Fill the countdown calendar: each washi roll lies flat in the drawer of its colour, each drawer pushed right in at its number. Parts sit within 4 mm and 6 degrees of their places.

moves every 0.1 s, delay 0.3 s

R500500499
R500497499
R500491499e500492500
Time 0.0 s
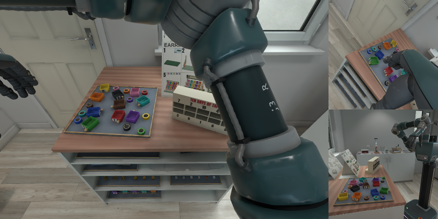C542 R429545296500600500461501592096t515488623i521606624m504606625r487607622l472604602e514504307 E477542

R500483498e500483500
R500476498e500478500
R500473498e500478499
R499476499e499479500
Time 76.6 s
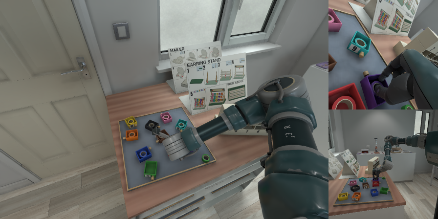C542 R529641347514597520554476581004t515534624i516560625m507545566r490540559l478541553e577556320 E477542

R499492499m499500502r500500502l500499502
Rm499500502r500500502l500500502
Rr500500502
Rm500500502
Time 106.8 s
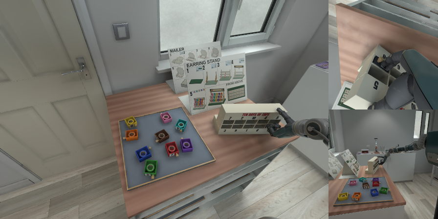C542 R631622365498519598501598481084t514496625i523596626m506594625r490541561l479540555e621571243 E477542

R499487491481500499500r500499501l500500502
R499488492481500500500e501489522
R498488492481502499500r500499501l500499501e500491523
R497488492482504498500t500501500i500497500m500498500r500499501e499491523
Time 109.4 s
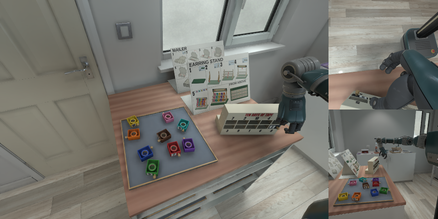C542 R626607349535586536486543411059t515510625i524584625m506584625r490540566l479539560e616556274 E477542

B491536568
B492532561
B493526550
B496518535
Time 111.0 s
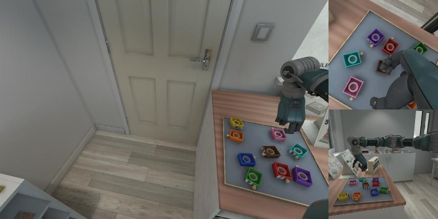C542 R626606349535586536487543411059t515510625i524584625m506584625r490540566l479539560e617556274 E477542

B504505513
hold
hold
B500500501 E493501
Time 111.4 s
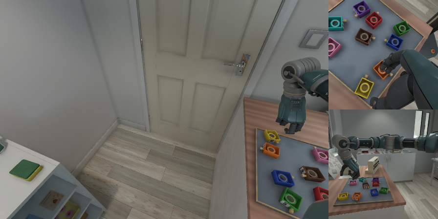C542 R627606348535586536486543411059t515510625i524584625m506584625r490540566l479539560e618556274 E477542

E471506
E440512
E413518
E405519
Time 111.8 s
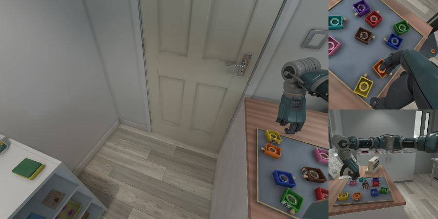C542 R626607349535586537487543411059t515510625i524584625m506584625r490540566l479539560e616556275 E477542

E419517
E449510
hold
hold
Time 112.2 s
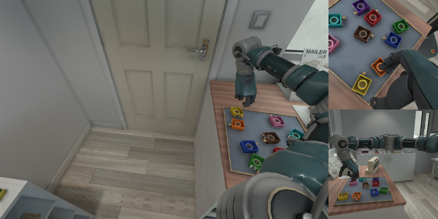C546 R585605381523586545513543411059t515510625i524584625m506584625r490540566l479539560e598555307 E460546

hold
hold
hold
hold
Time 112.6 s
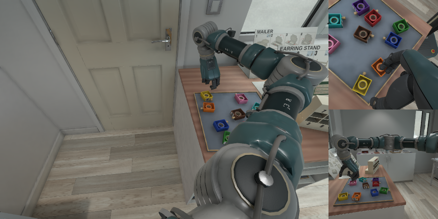C548 R557604393515586549529543415059t515510625i524584625m506584625r490540566l479539560e582554323 E450548

R499502497499501499500
R499506496497503497500
R499512495494506495500
R498517493492509494500
R498522492491511493500
R498523491490512492500
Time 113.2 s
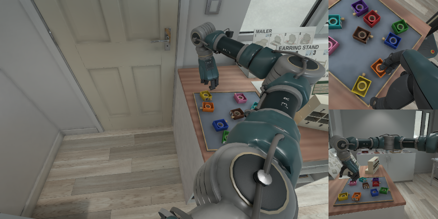C548 R556606393517587547528541413059t515510625i524584625m506584625r490540566l479539560e581554324 E450548

R498523491489512492500
R498523491489512493500
R499523491490512494500
R499523491490512494500
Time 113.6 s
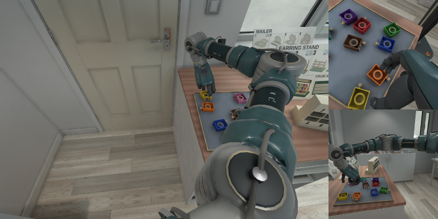C548 R556615390532589531518527405059t515510625i524584625m506584625r490540566l479539560e574554330 E450548

R499522492490512495500
R499520493491511495500
R499514494493508496500
R499508495496505498500
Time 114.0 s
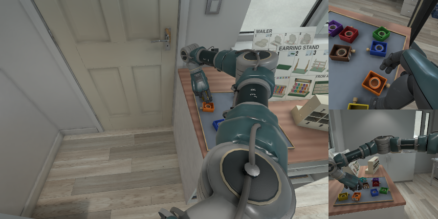C548 R556625386545589511502511401059t515510625i524584625m506584625r490540566l479539560e563557336 E450548

R500503496
hold
R500499498500500500500
R500499499
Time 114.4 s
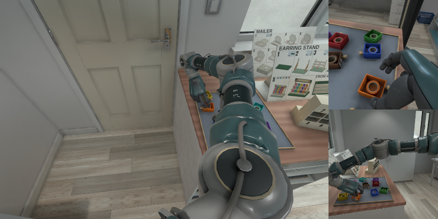C548 R556631383550586495490500400059t515510625i524584625m506584625r490540566l479539560e554561339 E450548

hold
hold
hold
hold
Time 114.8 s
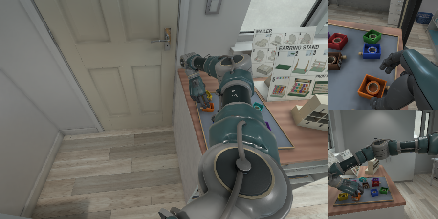C548 R556632383550586495490500401059t515510625i524584625m506584625r490540566l479539560e554562340 E450548

R500498497
hold
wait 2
R500501498
R500505498
